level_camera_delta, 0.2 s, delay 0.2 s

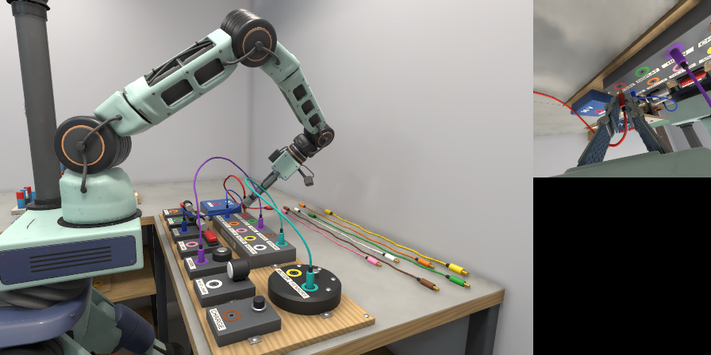R -48 226 911, -69 72 7, -10 0 -99, 13. Base. Camera 309, 0 17 99, 100 -1 0

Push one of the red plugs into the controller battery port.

R500516500500500500487
